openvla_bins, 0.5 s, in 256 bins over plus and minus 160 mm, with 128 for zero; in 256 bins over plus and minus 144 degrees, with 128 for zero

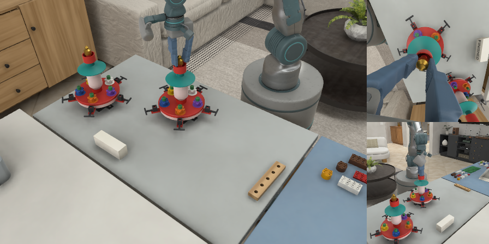R -25 -217 1203, 3 75 67, -92 29 -28, 24. Base. Camera 1640, -3 -74 -67

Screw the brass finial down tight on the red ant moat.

128 125 131 129 146 144 1 128 128 128
